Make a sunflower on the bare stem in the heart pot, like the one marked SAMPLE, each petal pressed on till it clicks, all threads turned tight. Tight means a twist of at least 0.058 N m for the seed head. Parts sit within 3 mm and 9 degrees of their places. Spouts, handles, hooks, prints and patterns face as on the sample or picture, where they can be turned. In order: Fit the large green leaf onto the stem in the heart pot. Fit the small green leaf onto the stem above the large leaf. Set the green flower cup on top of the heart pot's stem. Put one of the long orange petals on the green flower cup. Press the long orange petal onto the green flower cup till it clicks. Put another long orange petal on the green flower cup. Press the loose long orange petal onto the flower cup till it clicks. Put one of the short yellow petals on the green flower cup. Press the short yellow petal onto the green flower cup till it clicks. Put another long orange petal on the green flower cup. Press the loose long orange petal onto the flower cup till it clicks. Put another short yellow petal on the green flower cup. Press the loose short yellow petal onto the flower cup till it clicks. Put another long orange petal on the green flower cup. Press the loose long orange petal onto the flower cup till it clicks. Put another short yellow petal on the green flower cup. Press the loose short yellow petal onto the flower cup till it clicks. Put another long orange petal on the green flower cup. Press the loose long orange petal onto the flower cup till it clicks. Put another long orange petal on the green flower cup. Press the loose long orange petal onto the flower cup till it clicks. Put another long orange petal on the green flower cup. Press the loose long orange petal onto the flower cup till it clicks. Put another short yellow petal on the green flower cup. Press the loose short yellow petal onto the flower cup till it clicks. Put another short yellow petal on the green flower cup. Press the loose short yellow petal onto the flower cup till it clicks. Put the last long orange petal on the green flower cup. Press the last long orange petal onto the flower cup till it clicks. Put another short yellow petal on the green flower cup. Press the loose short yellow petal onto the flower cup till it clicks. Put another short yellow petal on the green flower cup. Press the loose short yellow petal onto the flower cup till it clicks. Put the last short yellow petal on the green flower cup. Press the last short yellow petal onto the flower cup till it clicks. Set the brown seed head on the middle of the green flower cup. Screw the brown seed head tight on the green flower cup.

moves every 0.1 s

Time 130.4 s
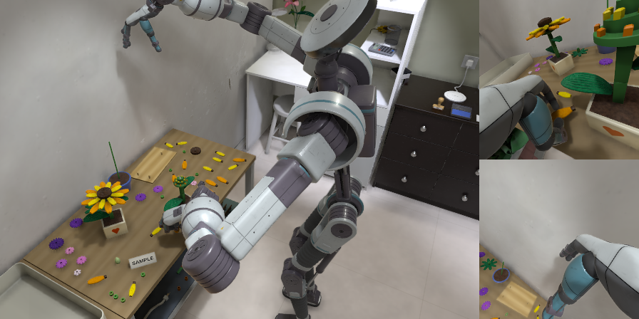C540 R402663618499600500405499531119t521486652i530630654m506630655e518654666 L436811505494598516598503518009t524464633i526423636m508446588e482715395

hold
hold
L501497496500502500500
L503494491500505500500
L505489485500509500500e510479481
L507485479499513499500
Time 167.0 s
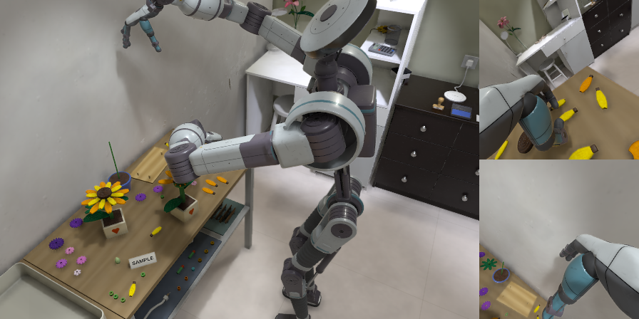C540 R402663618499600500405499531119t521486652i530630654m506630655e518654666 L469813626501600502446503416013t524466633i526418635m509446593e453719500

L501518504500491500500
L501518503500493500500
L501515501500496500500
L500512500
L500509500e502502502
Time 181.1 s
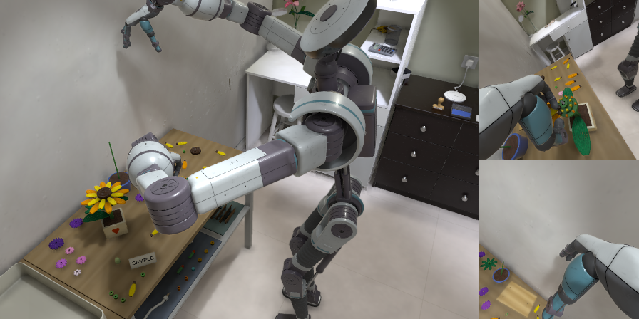C540 R402663618499600500405499531119t521486652i530630654m506630655e518654666 L433770534496599489464489407012t524466633i526420633m509446593e457681415

L500503499i499495504
L500499499i499494504
L500492499
L500482500i499495503
L500478501i500499500e501488498
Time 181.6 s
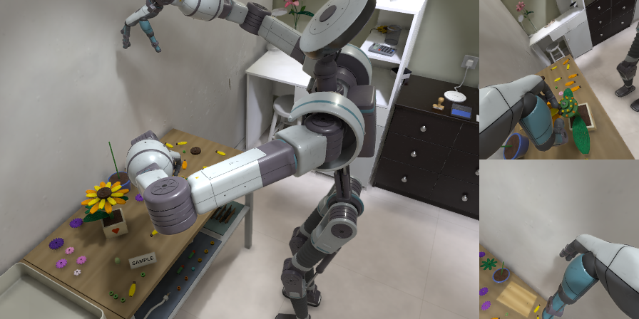C540 R402663618499600500405500531119t521486652i530630654m506630655e518654666 L433766533496599489464488407015t524466633i525415637m509446593e458679414

L500482500i500502498e501489499
L501491499i501503498
L500497500
L499500500
Li500501500
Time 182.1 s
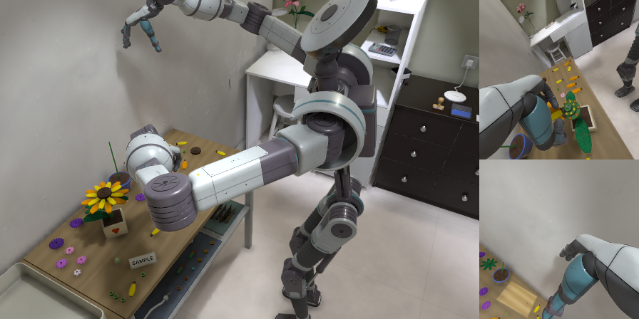C540 R402663618499600500405499531119t521486652i530630654m506630655e518654666 L433761533495599488464488407014t524466633i526417635m509446593e458677414

hold
hold
hold
L500505500
L499509499
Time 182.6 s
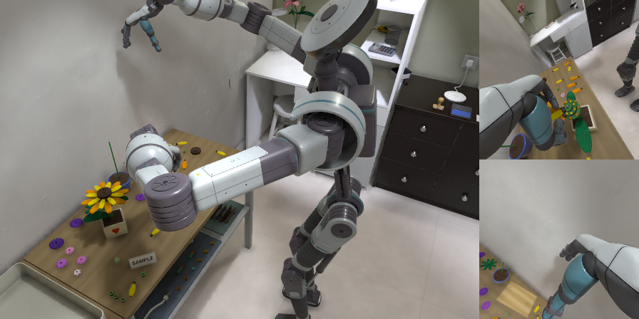C540 R402663618499600500405499531119t521486652i530630654m506630655e518654666 L433761533495599488464488407014t524466633i526418635m509446593e458677414

L499513498500499500500
L499514499
L500513499
L500511500
L501508502
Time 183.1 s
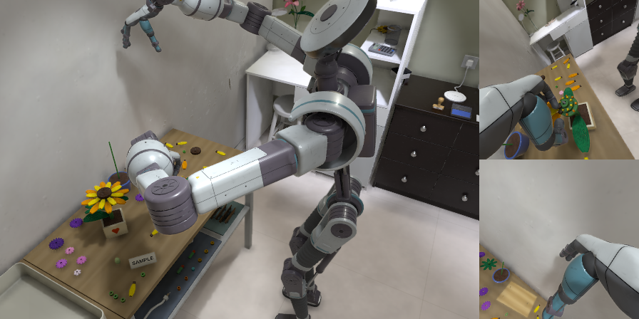C540 R402663618499600500405499531119t521486652i530630654m506630655e518654666 L432768533496599488465488407014t524466633i526418635m509446593e458680414

L501507504
L501506503
L501508501
Li499497501
Li499496502
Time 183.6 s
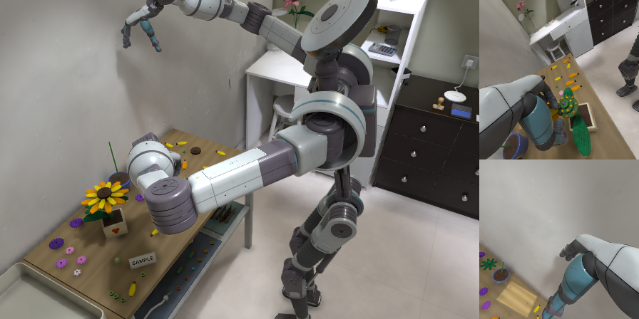C540 R402663618499600500405499531119t521486652i530630654m506630655e518654666 L433770534496599489465488407012t524466633i526421633m509446593e457681415

Li499495503
Li499494503
Li499494503
Li499494504
L500499500i499494504e499495501
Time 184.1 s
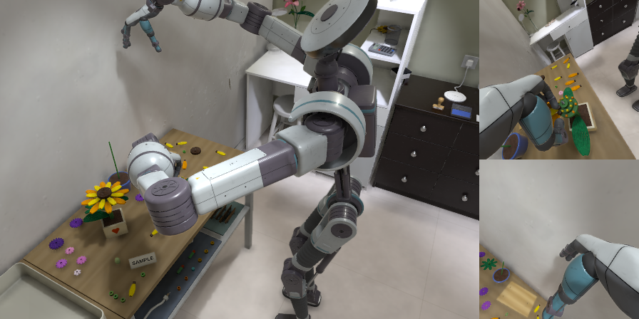C540 R402663617499600500405499531119t521486652i530630654m506630655e518654666 L433770534496599489465488407013t524466633i526420634m509446593e457682415

L500494500i498493504e499493500
L500486500e500491499
L500479500i500499500e501490497
L499479500i501503498
L501488500i501504498
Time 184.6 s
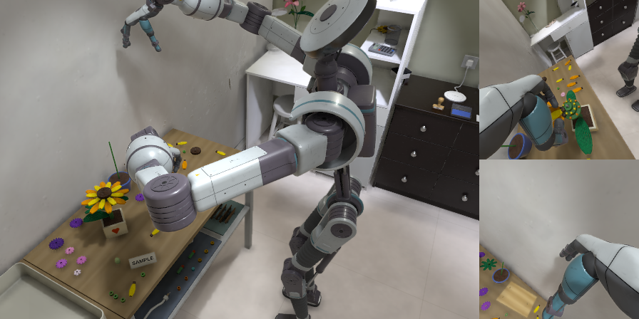C540 R402663618499600500405499531119t521486652i530630654m506630655e518654666 L433763534495599489465488407016t524466633i525414637m509446593e458677414

L500494500
Li500502499
hold
hold
hold
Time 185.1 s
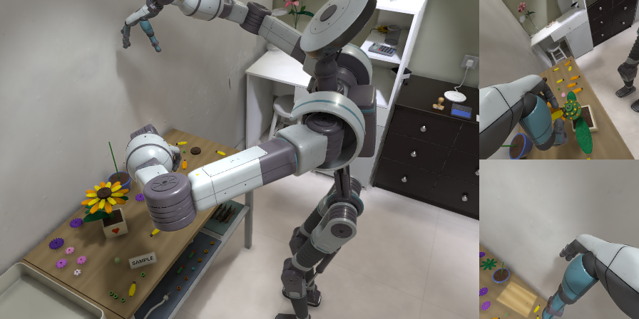C540 R402663618499600500405499531119t521486652i530630654m506630655e518654666 L433761534496599488465488407014t524466633i526418635m509446593e458677414

hold
Rm500499500
Ri497500500m500482500
Ri494500500m500450485
Ri493500499m502433457
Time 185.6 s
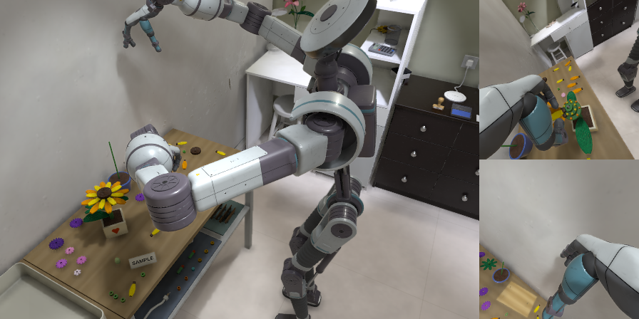C540 R402663618499600500405499531104t521486652i526629653m506594647e518654666 L433761534496599488465488407014t524466633i526418635m509446593e458677414

Ri495500499m503447443
Rm503475456
hold
Rm500498493
hold
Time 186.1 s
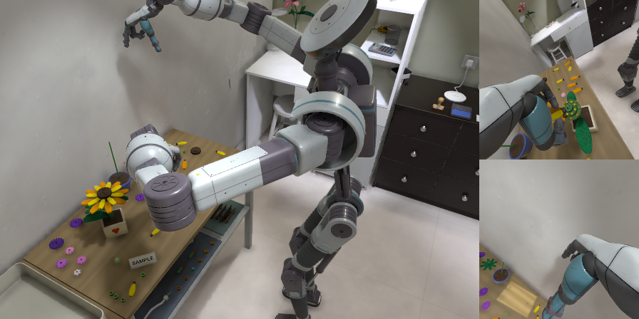C540 R402663618499600500405499531085t521486652i522629653m508554593e518654666 L433761534496599488465488407014t524466633i526418635m509446593e458677414

Rm500500499
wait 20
R501501503500502500500t500502501i499491502 L499497497500498500500
R503504507500505500500t500505501i499487502 L497493493501496500500
R509510509500510500500t500508501i500486501 L494489485501492500500
R515518509500515500500t500511501i500488500 L492488477501488499500
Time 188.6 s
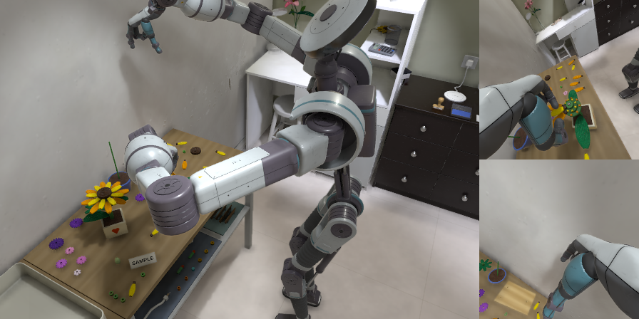C540 R404666621499600499409499541072t522492653i522615654m509554593e519654667 L431758529497599489473488404014t524466633i526418635m509446593e460676410

R519523507500518500500t500512501i500495500 L489487468502485499500e521492469
R521526506500519500500i500496500 L486486461502483500500e526492465
R521528503501519499500t500505498 L484486459502482500500e529494464
R521529502501519499500t500501499 L484487459502481500500e530496466
R520529500500520499500t500503499e502505502 L484489458502481500500e530496468
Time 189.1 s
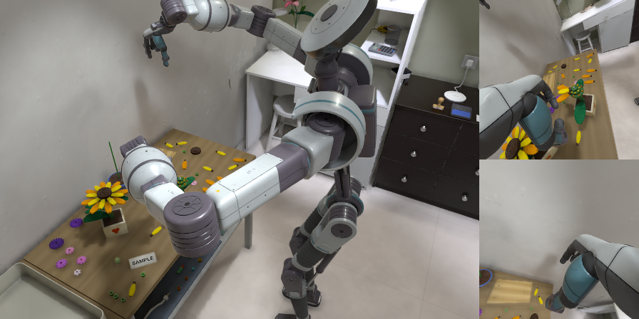C540 R415680623498600500429499570058t522503653i522609654m509554593e524659671 L423751509500600492506492400014t524466633i526418635m509446593e474673393

R519529500500520499500t500502500i500498500e503494502 L484490458502481500500
R519529499501520499500t500504500i500499500e503485500 L484490458502482501500
R520528498501519499500e502481498 L485491458502482501500
R520528496500519499500e500480496 L484490458502481501500
R519530496500520499500e497482494 L485493458501481501500
